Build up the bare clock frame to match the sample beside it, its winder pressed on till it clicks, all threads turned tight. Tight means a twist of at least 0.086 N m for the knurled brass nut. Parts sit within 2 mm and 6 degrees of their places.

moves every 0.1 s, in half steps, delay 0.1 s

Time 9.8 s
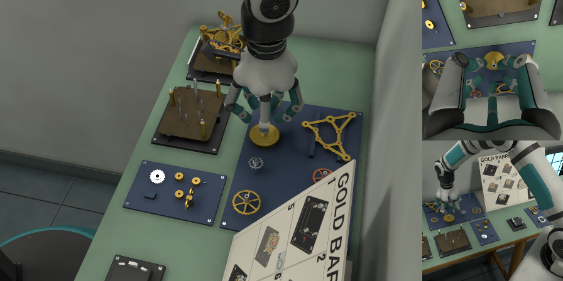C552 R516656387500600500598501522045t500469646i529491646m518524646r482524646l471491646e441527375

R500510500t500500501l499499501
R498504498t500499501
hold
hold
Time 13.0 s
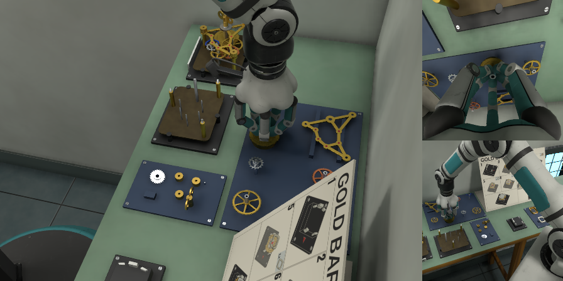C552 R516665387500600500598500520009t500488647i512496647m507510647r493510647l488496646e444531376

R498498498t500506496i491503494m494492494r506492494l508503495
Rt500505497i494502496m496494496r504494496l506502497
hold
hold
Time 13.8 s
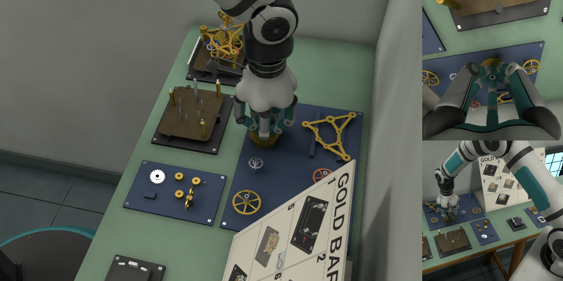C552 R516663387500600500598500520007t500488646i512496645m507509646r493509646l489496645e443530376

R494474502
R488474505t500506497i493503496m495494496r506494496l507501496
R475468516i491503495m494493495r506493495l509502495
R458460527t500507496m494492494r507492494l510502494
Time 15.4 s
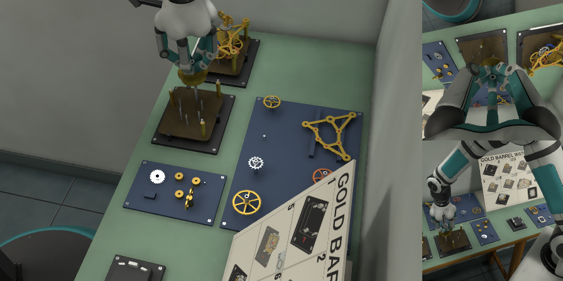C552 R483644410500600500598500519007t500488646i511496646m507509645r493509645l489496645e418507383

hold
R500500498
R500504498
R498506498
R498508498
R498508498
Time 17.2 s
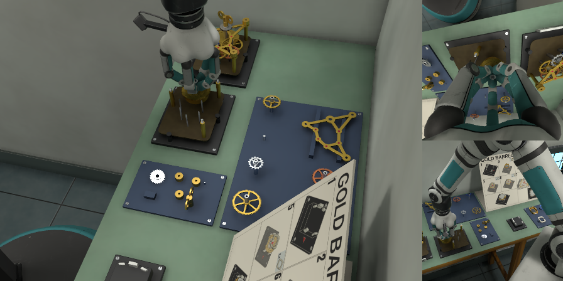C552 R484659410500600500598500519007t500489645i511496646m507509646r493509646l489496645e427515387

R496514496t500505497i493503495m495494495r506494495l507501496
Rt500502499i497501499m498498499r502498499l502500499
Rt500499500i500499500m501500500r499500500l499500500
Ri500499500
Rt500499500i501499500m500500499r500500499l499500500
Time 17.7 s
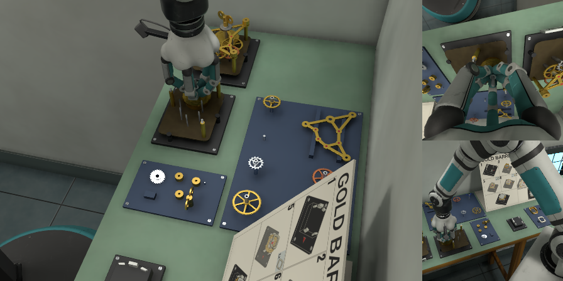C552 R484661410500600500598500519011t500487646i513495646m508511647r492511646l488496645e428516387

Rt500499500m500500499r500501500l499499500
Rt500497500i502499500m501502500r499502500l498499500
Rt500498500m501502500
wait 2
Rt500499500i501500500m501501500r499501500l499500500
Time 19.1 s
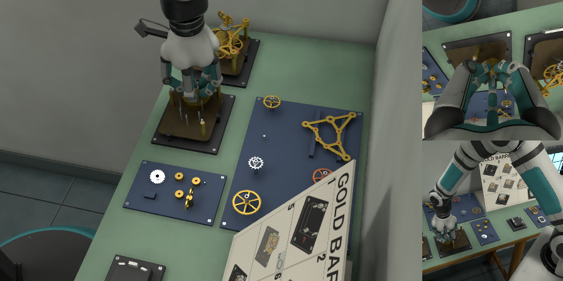C552 R484659410500600500598500519019t500483646i516495646m510514646r490514646l483494647e427515387

R498460498
R500452498
R500450494t500499500i502500500m501501500r499501500l499500500
R505454480500496500500
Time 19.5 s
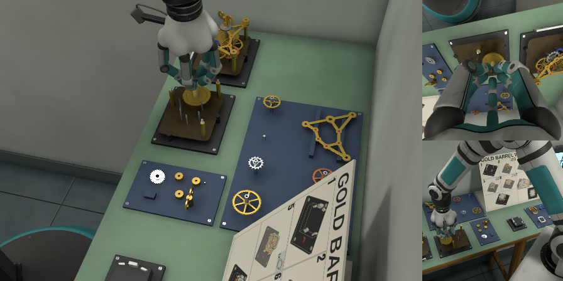C552 R484650409500600500598500520019t500482646i516495646m510514646r490514646l483494647e421510385

R513462463500492500500t500498500i502499500m501502500r499502500l498500500
R520478437500488500500t500497500i503499500m502502500r498502500l497499500
R530492416500482500500t500498500i502499500m501502500r499502500l498499500
R532502406500480502500t500497500i504499500m502503500r498503500l496499500
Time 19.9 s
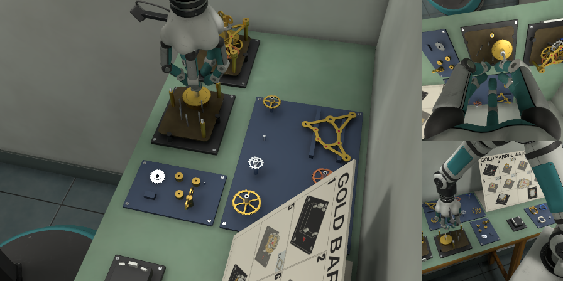C552 R488645397500600500596500529024t500479646i519494646m512516646r488516646l481494646e421508378

R535508402500480500500i502499500l498499500
R533512402500478500500t500496500i504499500m503504500r497504500l496499500
R533514402500478500500t500498500i502499500m501502500r499502500l498499500
R533518404498480500500t500496500i504499500m503504500r497504500l495498500
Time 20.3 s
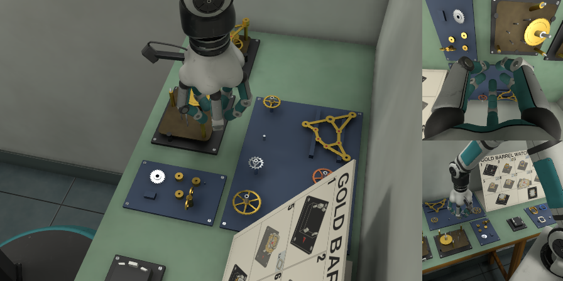C552 R496648376499600501590500544032t500476646i523493646m514519646r486519646l478493646e426511369

R534520406498480498500t500498500i502499500m501502500r499502500l498499500
R532522408500480498500t500495500i505498500m503504500r497504500l495499500
R530524412500482500500t500498500i502499500m501502500r499502500l498500500
R523524429498484500500t500496500i504499500m503503500r497503500l496499500
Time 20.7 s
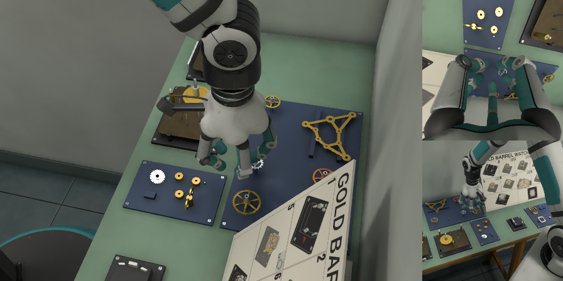C552 R504653356499600501582500557040t500472646i526491646m516523646r484523646l473492646e433517360

R515522451498488498500
R508516474
R501510492
R500502500
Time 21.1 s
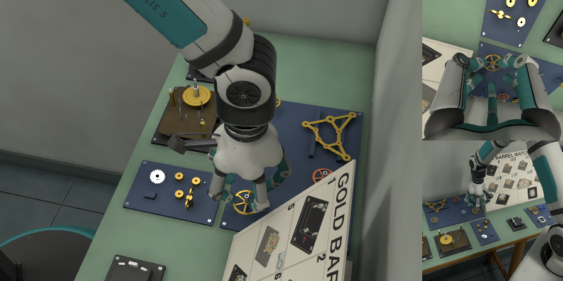C552 R506657349500600500579500561046t500469646i529491646m518525646r482525646l471491646e436520357

hold
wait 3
R498500500t500501500i499500500m499500500r501500500l501500500
R498504500t500502499i498501499m498498499r502498499l503501499
R498508500t500505498i493502497m495494497r504494497l507502497
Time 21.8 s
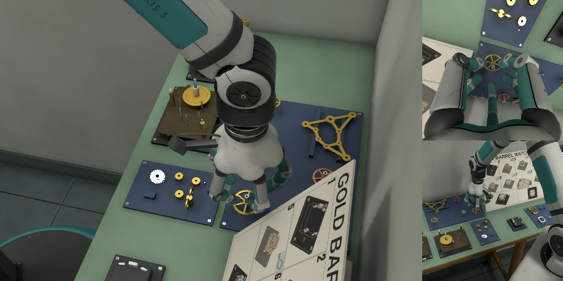C552 R506657349500600500579500561045t500470646i529491646m518525646r482525646l471491646e436521357

R498510500t500502501i499500501m499499501r501499501l502500501
R498512502t500502501i499500501m499499501r501499501l502500501
R496512502t500503501i498501502m499498502r501498502l503501502
R498512500t500505500
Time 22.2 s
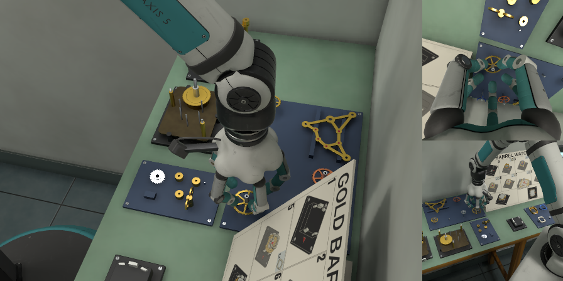C552 R506660350500600500579500561039t500473647i526491646m516522646r484522646l475492646e438522357

R498512500t500505500i495502500m497496500r503496500l505502500
R498512500t500505500i495502500m497496500r503496500l506502500
R498512500t500505500i495501500m497496500r503496500l506502500
R498510500t500504500i495501500m497496500r503496500
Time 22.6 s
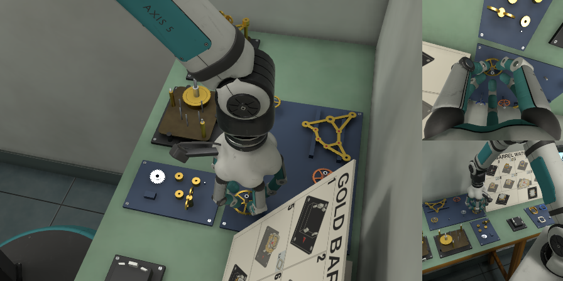C552 R506663350500600500579500561027t500479647i521493647m513518647r487518647l481494647e439524357

R498506500t500502499i497501498m498497498r502497498l504501498
Rt500505497i492503496m495493496r505493496l508503495
Rt500501500i499500500m499499500r501500500l501500500
Rt500502500i497501499m498497499r502497499l504501499
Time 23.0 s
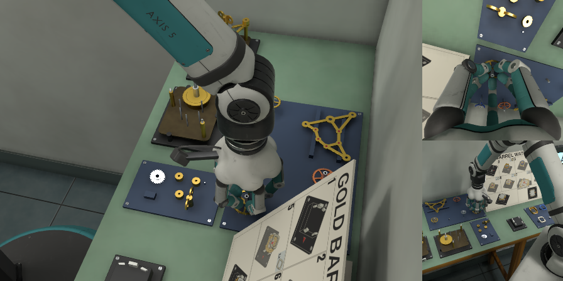C552 R506664350500600500579500561015t500484645i514495644m509512645r491512644l487496644e440525357

Rt500498502i503499502m502502502r498502502l497499502
Rt500502501i499500501m499499501r501499501l501500501
Rt500504501i498501502m499498502r501499502l502501502
Rt500505500m498497501r502497501
Rt500504500i495502500m497496500r503496500l503501500
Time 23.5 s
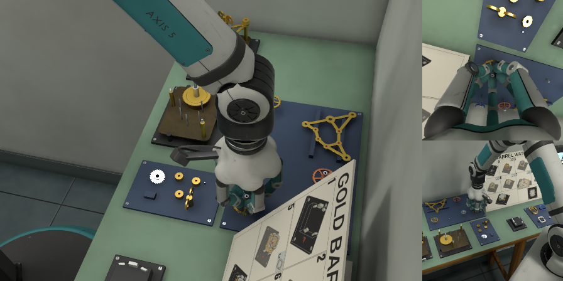C552 R506664350500600500579500561012t500487647i514496647m508511647r491512647l488496647e439525357

Rt500503499i496501498m497497498r502497498l504501498
Rt500506497i492503495m495493495r505493495l509503495
Rt500501499i498501499m499498499r501499499l502501499
Rt500504498i494502498m497495498r503495498l506502497
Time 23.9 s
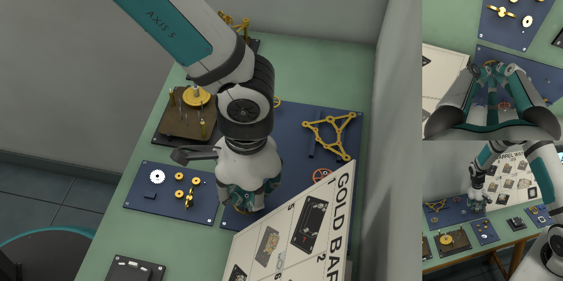C552 R506664350500600500579500561005t500490646i510497645m506509646r494509645l491497646e439525357

Rt500505497i494502497m495493496r504495497l507502496
hold
hold
R498494500t500504498
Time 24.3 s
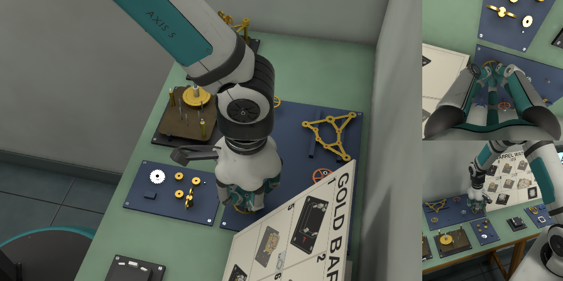C552 R506664350500600500579500561003t500491646i509497646m506508646r494508645l491497646e439525357

R498488500
R498482500
R498476500
R496476504
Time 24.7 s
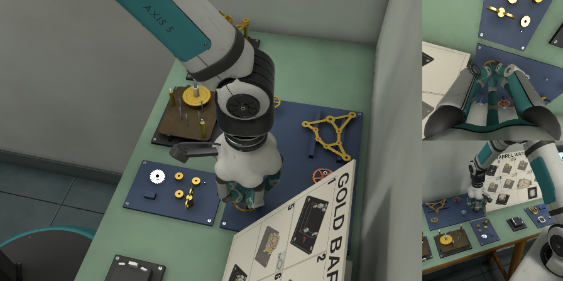C552 R506661350500600500579500561003t500491646i509497646m506508646r494508645l491497646e438523357

R493478514
R485474539
R476470562500498500500
R466472582
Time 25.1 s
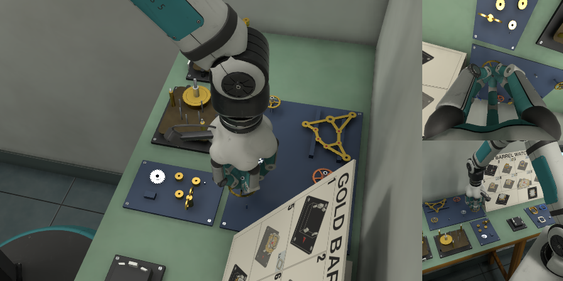C552 R503656358500600500579500561003t500491646i509497646m506508646r494508645l491497646e434518361

R462476594
R461478598500498502500
R461478598
R461480596502498500500
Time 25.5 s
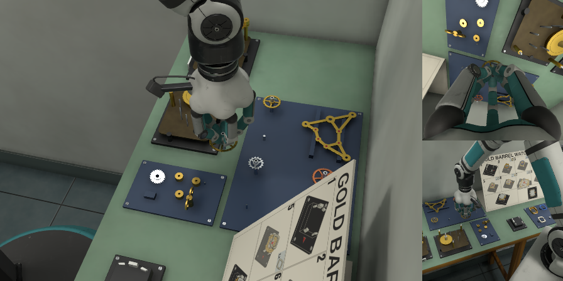C552 R495651379500600499578501562003t500491646i509497646m506508646r494508645l491497646e428512371

R463482596i495501497m494494495r503495497l506503496
R466486588
R469490574
R479500549
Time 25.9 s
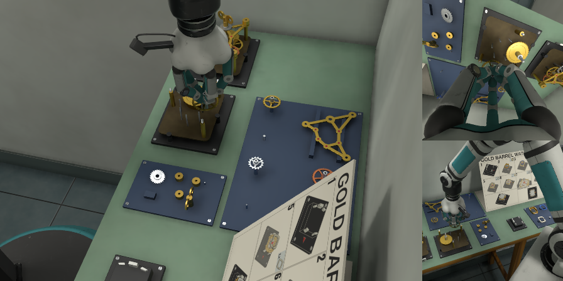C552 R488648398500600499578500563003t500490646i509497645m505508646r494508645l491497646e422509379

R488506525
R495508508502498500500
R498506500
hold
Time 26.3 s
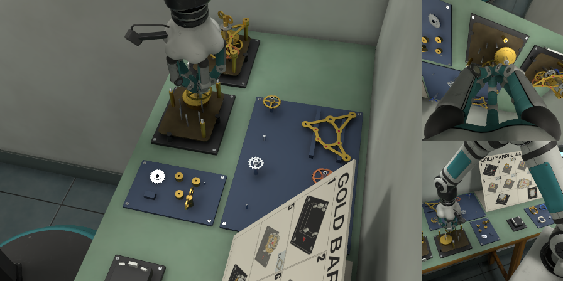C552 R486650402500600500578500563003t500490646i509497645m505508646r494508645l491497646e423510381

R500500498
Rm496493495r503495497
hold
hold
R500500498
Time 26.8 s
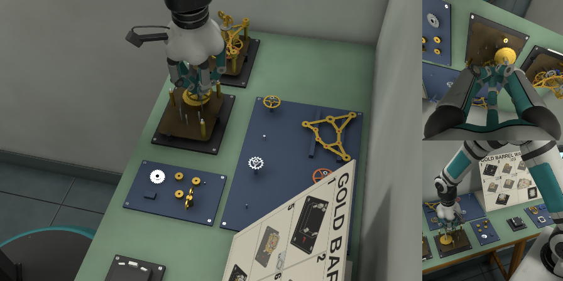C552 R486650402500600500578500563003t500490646i509497645m506508646r494508645l491497646e423510381

R500502500
R500506500
R500508498
R498506498
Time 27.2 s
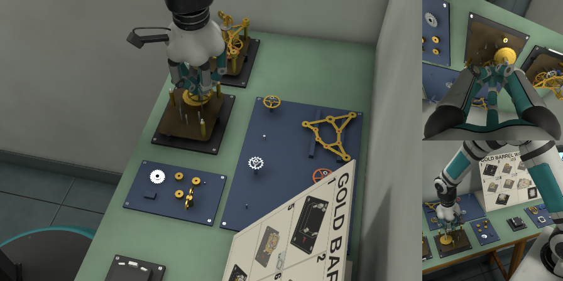C552 R487652402500600500578500563003t500490646i509497645m506508646r494508645l491497646e424511381

R498504498
R498502498
Rl507502496
hold
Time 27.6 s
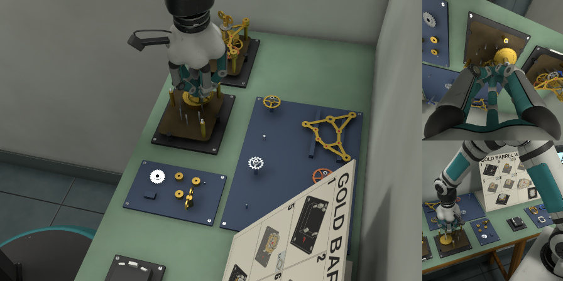C552 R487653402500600500578500563003t500490646i509497645m506508646r494508645l491497646e424512382

hold
R498508498
R498518498
R498526498
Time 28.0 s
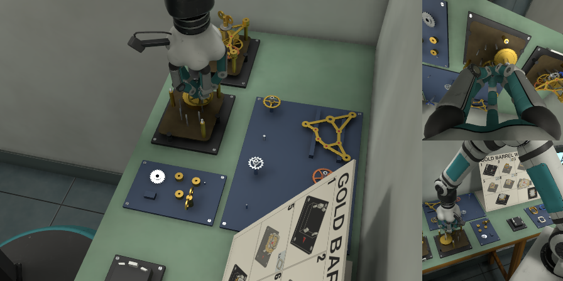C552 R487655402500600500578500563003t500490646i509497645m506508646r494507645l491497646e426513382

R498528498
R498522498
R498510498t500503498i496501498m497495497r502496498l505502497
Rt500501499i499501499m499498499r501499499l502501499
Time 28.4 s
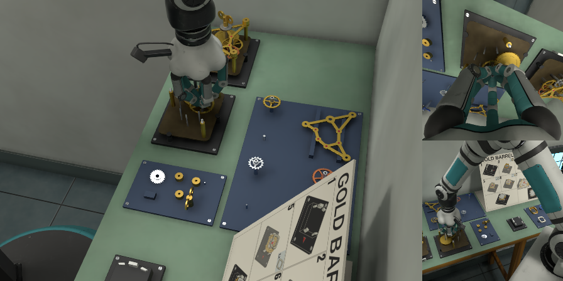C552 R487660402500600500578500563003t500490646i509497645m506508646r494507645l491497646e428515383

R498500498t500499500i501500500m500501500r500501500l499500500
hold
Rt500499500m500501500r499501500l499500500
Rt500499500i501499500m501501500
Rt500498500i502499500r499501500l498499500
hold
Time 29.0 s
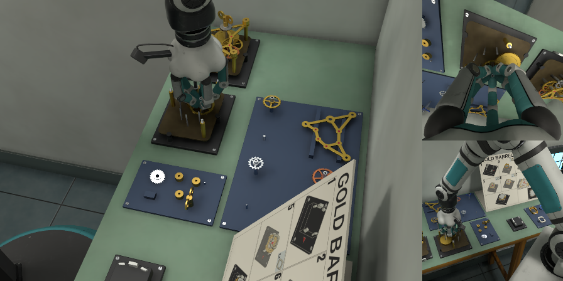C552 R487660402500600500578500563007t500488646i511496646m507509646r493509646l489496646e428515383

Rt500498500m501501500r499501500l498499500
Ri501500500m501501500r499501500l498500500
Ri501500501m501501500r500501501
Ri501500501r500501501
hold
R498496498
R498490498
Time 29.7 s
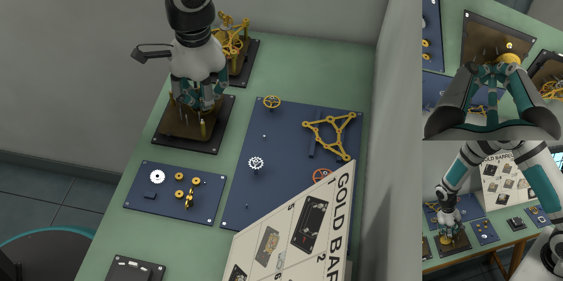C552 R487660402500600500578500563012t500486646i513495647m508511646r492511647l487496646e428515383

R498482498
R498468498
R500454496t500499500i501500500m501501500r499501500l499500500
R507450490500504500500
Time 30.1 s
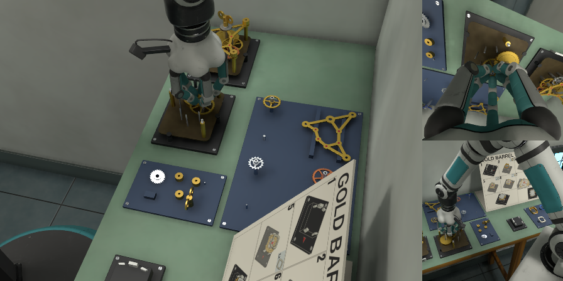C552 R487655402500600500578500563012t500486646i513495647m508511646r492511647l487496646e425512382

R519454483500508500500t500498500i502500500m501502500r499502500l498499500
R540472467500516500500t500497500i503499500m501502500r498502500l497499500
R562490448500524502500i502499500r499502500l498499500
R577504435500530502500t500496500i504498500m503504500r497504500l496499500
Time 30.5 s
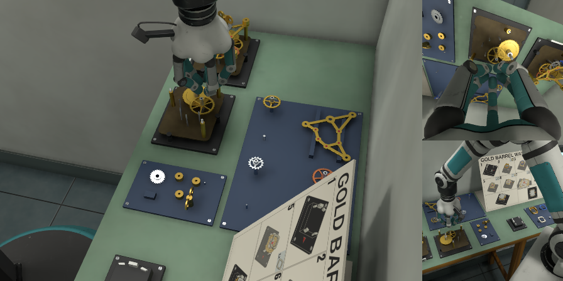C552 R493647397500600500583500556017t500483646i516495647m510513646r490513647l484495646e426512378

R583510429500534500500t500498500i502499500m501502500r499502500l498499500
R583512427500534498500t500496500i505499500m503504500r497504500l495498500
R581512427500534498500t500498500i502500500m501502500r499502500l498499500
R583512429498534498500t500495500i505499500m503504500r497504500l495498500
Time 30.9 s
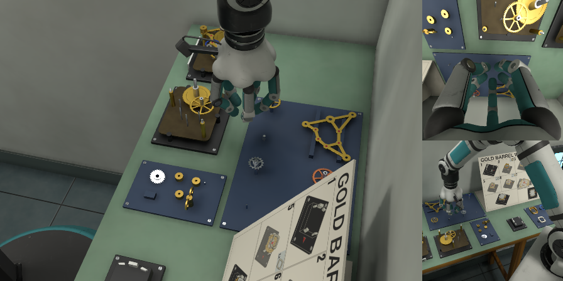C552 R512650382500600501594500534025t500479646i519494647m512516646r488516646l481494646e437521371

R583512429498534498500t500498500i502499500m501502500r499502500l498499500
R583514431500534500500t500495500i505498500m503504500r497504500l495499500
R579514433500532500500t500498500i502499500m502502500r498502500l498500500
R566516444500526498500t500495500i505498500m503504500r497504500l495499500
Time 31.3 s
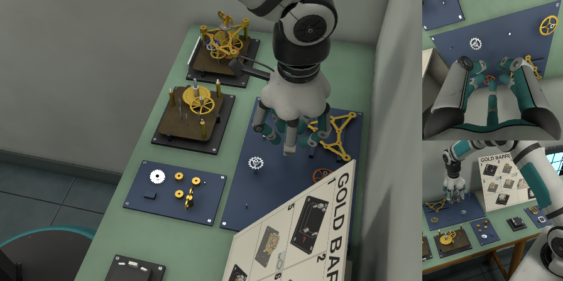C552 R530653367499600500600501508033t500475646i523492646m514520646r486520646l477492646e447535365

R547516459498520498500t500495500i506498500m504505500r497505500l494498500
R524512478498510498500r497504500
R509508493500504498500i503499500
R500504498
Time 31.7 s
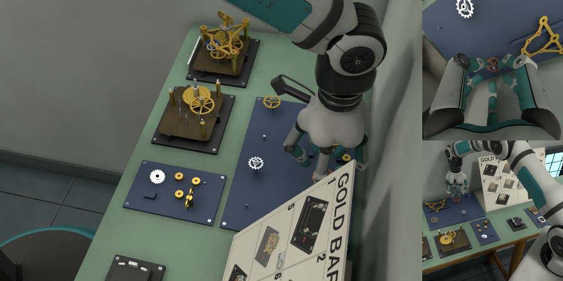C552 R539656360500600500600500496044t500470646i529491646m518524646r482524646l471491646e451542362

hold
hold
hold
R498500500t500499500m500501500
R500504500t500503499i495502498m497497499r503496498l504501499
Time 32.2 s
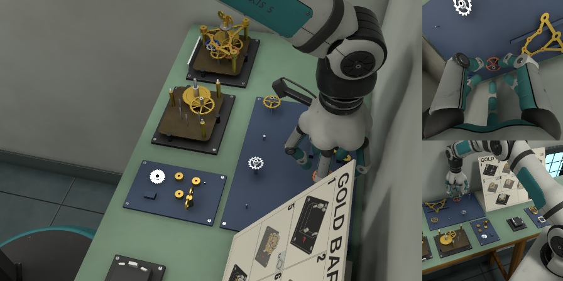C552 R539657360500600500600500496046t500470646i529490646m518525646r482525646l470491646e451543362

R500508500t500501500i499500500m500500501r501499500l500500501
R500510502t500503501i497501501m498497501r502497501l503501501
R500510502t500503501i497501501m498497501l503501501
R500512500t500505500i495502500m497495500r503496500l506502500
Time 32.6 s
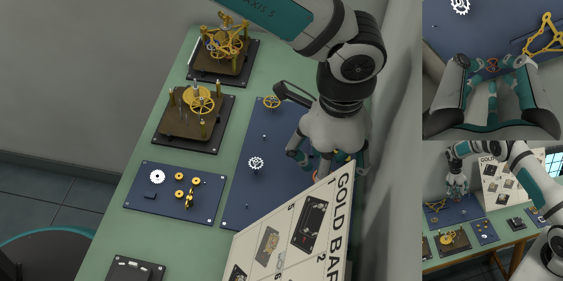C552 R540659360500600500600500496041t500472647i527491647m517524647r483523647l472491647e452545362

R498514500t500505500i495502500m497495500r503495500l506502500
R498514500t500505500i495502500m497495500r503495500l506502500
R498512500t500505500i495502500m497496500r503496500l506502500
R498512500t500505500i495502500m496495500r504495500l506502500
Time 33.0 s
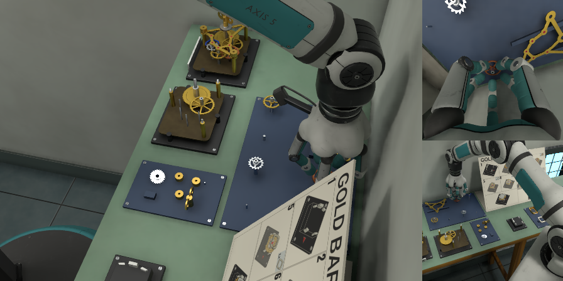C552 R540662360500600500600500496029t500478647i521493647m513518647r487518647l479493647e453547362

R498510500t500502500i497501499m498497499r502497499l503501499
R498506500t500505498i492502496m495493496r505493496l508502496
Rt500501500i499500500m499499500r501499500l501500500
Rt500503499i496501499m497497499r503497499l504501499
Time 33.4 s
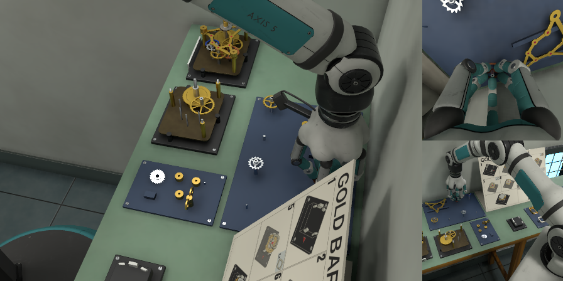C552 R540664360500600500600500496016t500483646i515495645m509512645r491512645l486495645e453548362

Rt500499501i502499502m501502502r499502502l498500502
Rt500503501i498501501m499498501r501498501l502501501
Rt500503501i497501501m498497501r502497501l503501501
Rt500505500i496501500m497496500r503496500l505501500
Rt500502499i498501499m499498499r501498499l502501499
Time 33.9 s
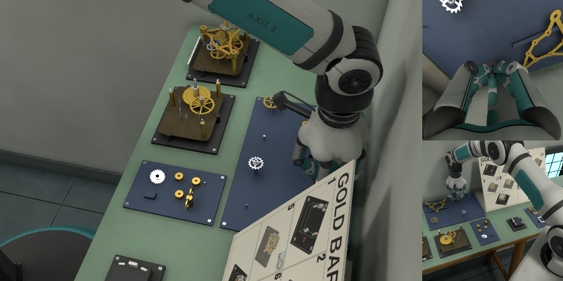C552 R540664360500600500600500496011t500486647i513496647m508511647r492511647l487496647e453548362

Rt500505497i494502496m496494496r504494496l507502496
Rt500502500i499501500m499498500r501498500l502501500
Rt500501500i499500500m499499499r501499499l502500499
Rt500503498i495501497m497496497r503496497l505502497
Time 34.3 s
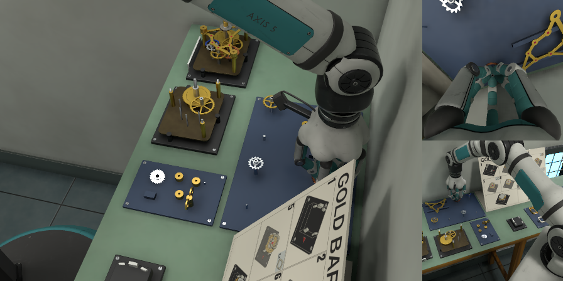C552 R540664360500600500600500496005t500489646i511497646m506509646r494508646l490497646e453548362

Rt500504497i494502496m496494495r504495495l507502495
Rm496495497r503496497
Rl505502497
hold
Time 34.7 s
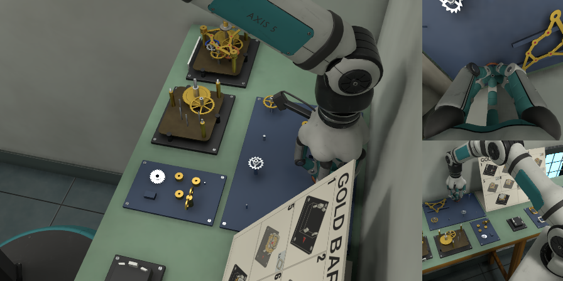C552 R540664360500600500600500496003t500490645i510497645m506508645r495507645l491497645e453548362

Ri495501498
hold
hold
R498494498
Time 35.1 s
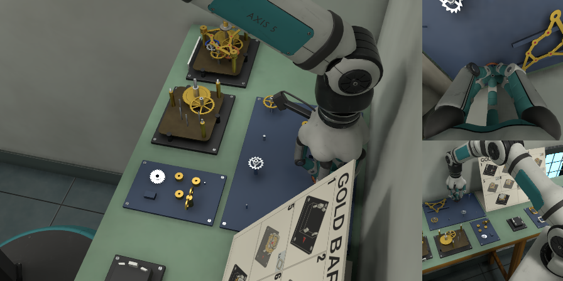C552 R540664360500600500600500496003t500490645i510497645m506508646r495507645l491497645e453548362

R498488498
R498480500
R496476500
R494478502
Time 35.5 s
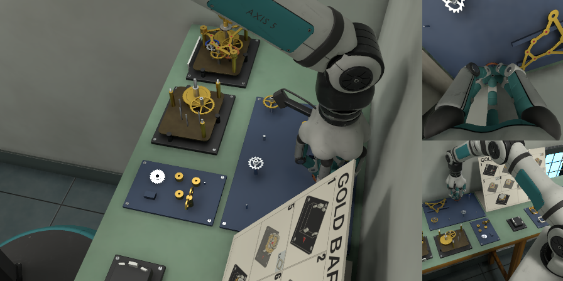C552 R540662360500600500600500496003t500490645i510497646m506508646r495507645l491497645e452546362

R487480507
R471478518
R450474531
R433476544
